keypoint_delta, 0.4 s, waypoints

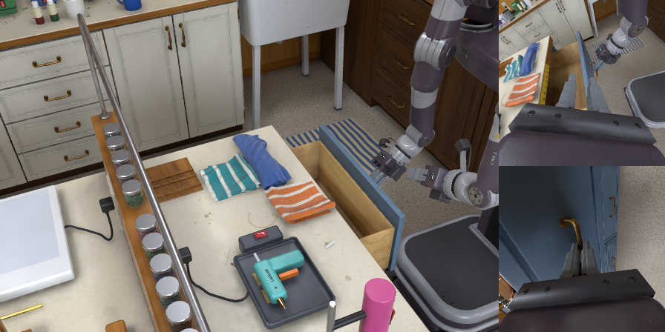R 301 1130 1218, -67 69 -27, 64 72 26, 8. L 369 897 1011, -41 46 79, 85 51 14, 24. Base. Camera 1780, -3 64 77, 100 4 0

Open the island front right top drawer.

R510498503507507502496495498 L500500500 B500500500
